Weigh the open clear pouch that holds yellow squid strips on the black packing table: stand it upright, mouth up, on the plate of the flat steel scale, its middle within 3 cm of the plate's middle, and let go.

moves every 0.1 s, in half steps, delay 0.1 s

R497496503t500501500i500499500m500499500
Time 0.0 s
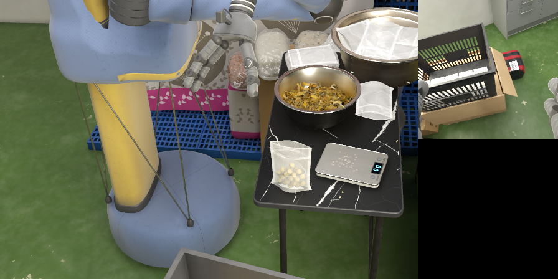C539 R491713561469565431419520555152t500408677i515590678m485590678e565728686

R500498497500496500500t500509500i500491500m500491500e500496503
R505498488499490502500t500512500i500488500m500488500e501488508
R510498479500482503500t500511500i500489500m500489500e504472511
R516500472502476504500t500509499i500490499m500490499e506466500
R520502467500470506500t500507500i500489500m500489500e504460495
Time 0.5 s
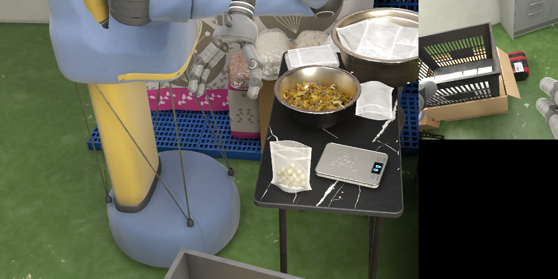C539 R493714557475565428414518547134t500421677i515578679m485578679e565724688

R524504466500466506500t500506500i500489500m500489500e504446498
R526504470500464506500t500506500i500489500m500489500e505448497
R528506474500462506500t500507500i500489500m500489500e505448491
R531506476500462506500t500507500i500489500m500489500e504436493
R531506479500464503500t500508500i500489500m500489500e500420497
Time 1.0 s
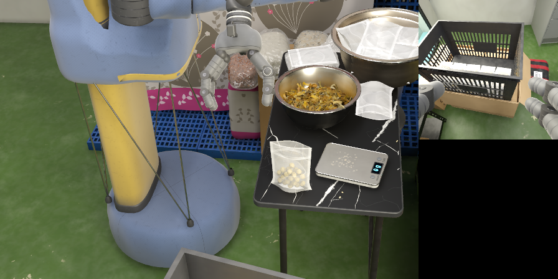C539 R501716548495565424402513518108t500431677i515561678m485561678e567710686

R530508484500464503500t500508500i500495500m500496500e499412502
R530508486500464503500t500509500i500495500m500495500e494404492
R530510489500462503500t500509500i500497500m500496500e493404483
R531516492500462503500t500504500i500500499m500500499e488402477
R528516495500464503500t500505500i500493500m500493500e484398473
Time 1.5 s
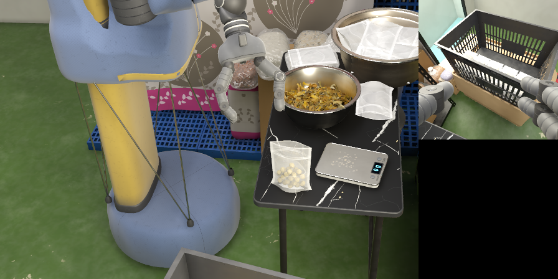C539 R510720543518566427402509484086t500443677i515552678m485552678e566686684

R525516498502464501500t500501500i500499500m500499500e482394463
R524518502502464501500t500504499i500499500e475390455
R523520504502464501500t500510499i500494499m500494499e468388448
R522520508502464501500t500518498i500487499m500487499e460386442
R521524513500462500500t500500501i500501500m500501500e457388431
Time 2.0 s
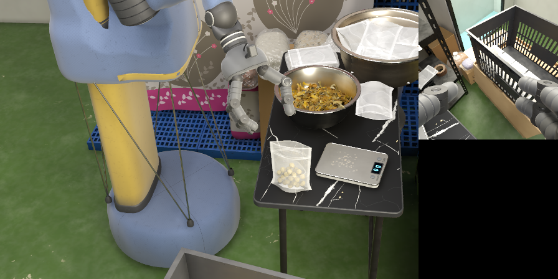C539 R518725543539567437412507453074t500451676i515547678m485547678e560657675

R520524517500462500500t500494501e449390424
R517526520500464500500t500490501e440394419
R514528523500464500500e434398414
R513530527502462501500e428406406
R512532529502462501500m500501500e423414399
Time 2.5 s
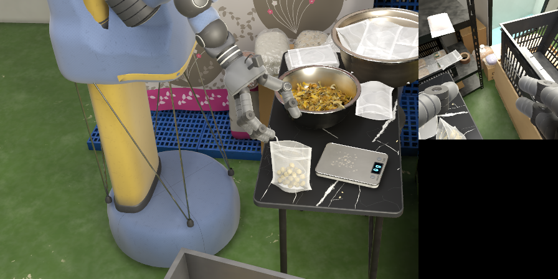C539 R524733548558566452432506427079t500448677i515550678m485550678e545628656

R511534533500462500500e419422395
R508534536498462499500e416430393
R504534541499462502500e411444394
R502536544499462502500e403450392
R502536547498464499500e393454389
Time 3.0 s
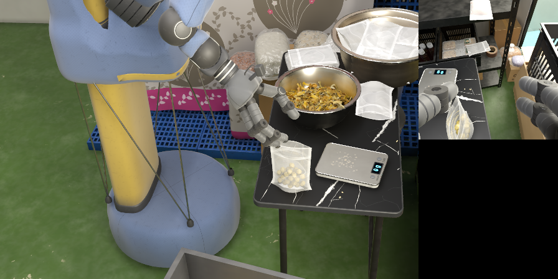C539 R527743557570566473461504408080t500448677i515550678m485550678e522607631

R501538548498464499500e384462387
R499538550498462499500e396480394
R498536548497464500500e418498408
R499532544497468500500e432506420
R500524537498476499500e449510437
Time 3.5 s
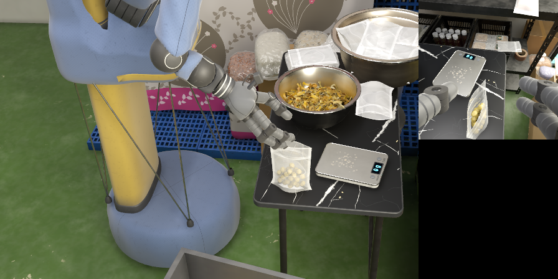C539 R528754570577564494492501400080t500448677i515550678m485550678e495599604

R496518526500482500500e476516458
R497510516500488500500e495514475
Re502508489
R497498503
hold
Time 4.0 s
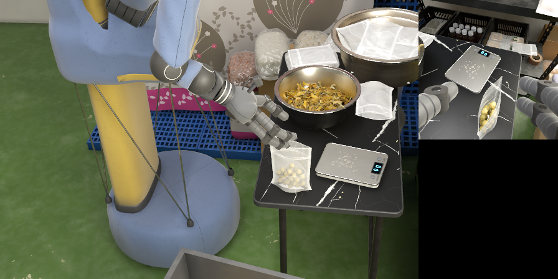C539 R528758574577563503504500400080t500448677i515550678m485550678e488600595

hold
hold
hold
R499494504
hold
hold
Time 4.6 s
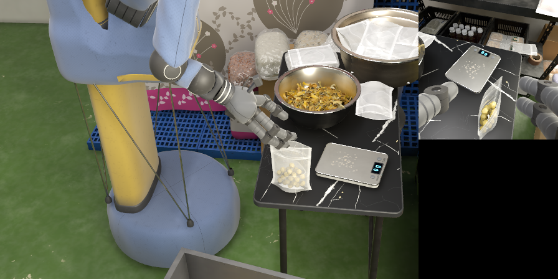C539 R528757574577563503504500400080t500448677i515550678m485550678e488600595

hold
R508512497t500498500i500502500m500502500
R515530492500502500500
R519550490t500499500
R517562493498502499500t500504500i500495500m500495500e521562439
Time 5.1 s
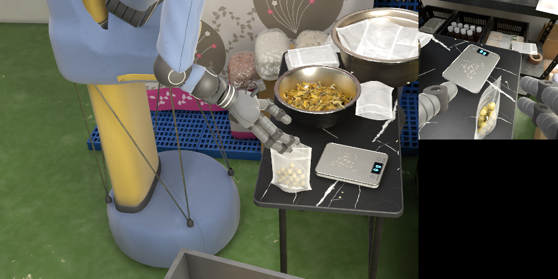C539 R530762573577563503503500400082t500447677i515551678m485551678e490603593

R508566497t500505500m500495500e515568431
R500564500m500495500e509566434
R496552502t500505500i500495500m500495500e509556447
R496536505t500505500i500495500m500495500e506542463
R499516504t500505500i500495500m500495500
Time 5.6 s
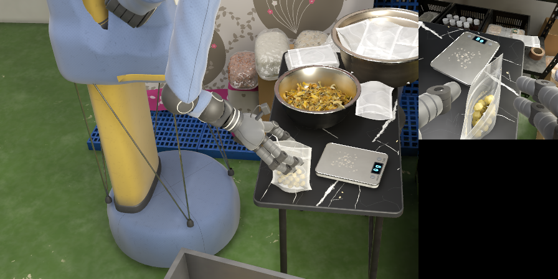C539 R532779572578563502502500400071t500452677i515545678m485546678e493619578

Rt500505500i500495500m500495500
Rt500505500i500495500m500495500
Rt500505500i500495500m500495500
Rt500505500i500495500m500495500
Rt500506500i500495500m500495500
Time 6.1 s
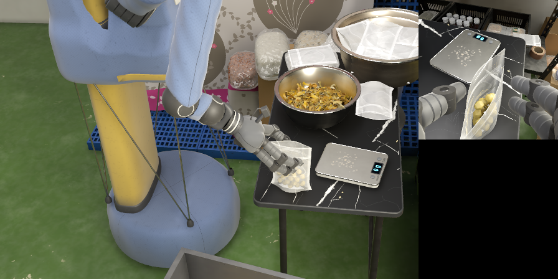C539 R532780572578563502502500400056t500460677i515538678m485539678e494621576

Rt500506500i500495500m500495500
Rt500506500i500495500m500495500
Rt500506500i500495500m500495500
Rt500506500i500495500m500495500
Rt500506500i500495500m500495500
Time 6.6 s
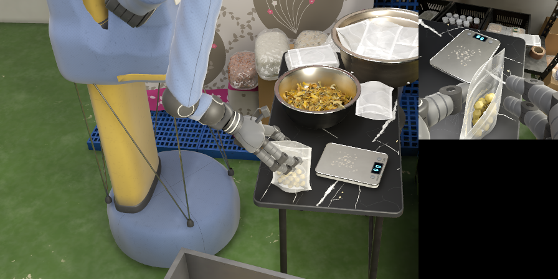C539 R532780572578563502502500400041t500468677i515531678m485532678e494621576

Rt500506500i500495500m500495500
Rt500506500i500495500m500495500
Rt500506500i500495500m500495500
Rt500506500i500495500m500495500
Rt500506500i500495500m500495500
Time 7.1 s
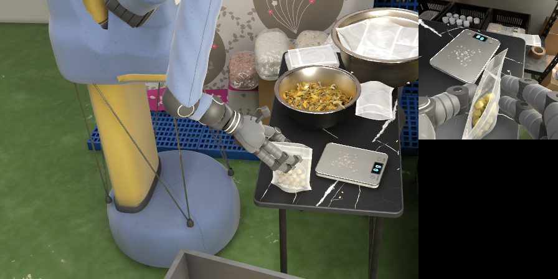C539 R532780572578563502502500400025t500477677i515524678m485525678e494621576

Rt500506500i500495500m500495500
Rt500506500i500495500m500495500
Rt500506500i500495500m500495500
Rt500506500i500495500m500495500
Rt500506500i500495500m500495500
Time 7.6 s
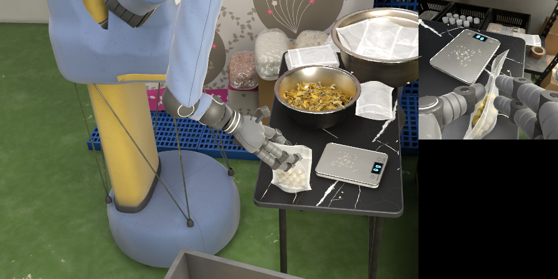C539 R532780572578563502502500400009t500486677i515517678m485518678e494621576

Rt500506500i500495500m500495500
Rt500506500i500495500m500495500
Rt500506500i500495500m500494500
Rt500505499i500494499m500494499
Rt500503499i500494499m500493499
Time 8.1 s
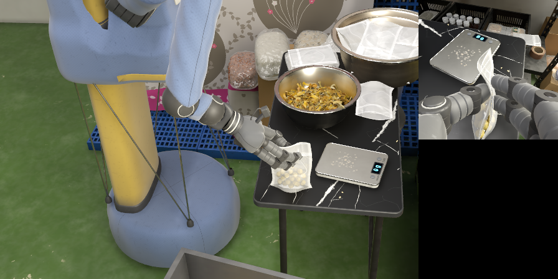C539 R532780572578563502502500400000t500492678i515512679m485513679e494621576

Ri500493499m500492499
Ri500493499
Ri500493499m500492499
Rt500506498i500496499m500495498
Rt500510496i500494497m500493497
Rt500513495i500492496m500491496
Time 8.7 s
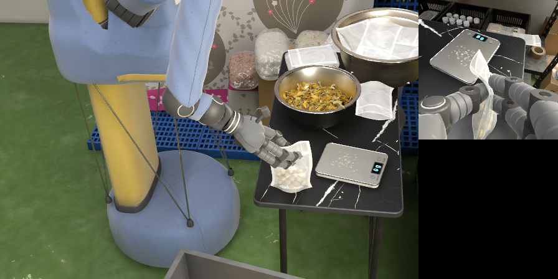C539 R532780572578563502502500400000t500490679i515509680m485509680e494621576

Rt500514494i500491496m500490496
Rt500513494
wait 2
R497490503
R497478503
R499466502
R500456503
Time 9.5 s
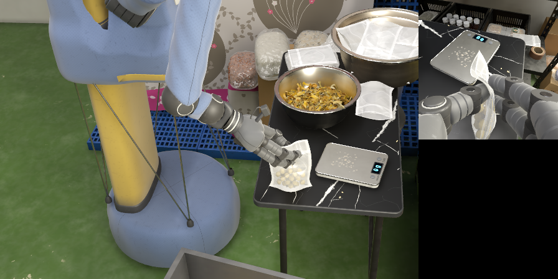C539 R532778572578563502502500400000t500492678i515509679m485509680e494619577

R499456504
R497460503
R499474502
hold
hold
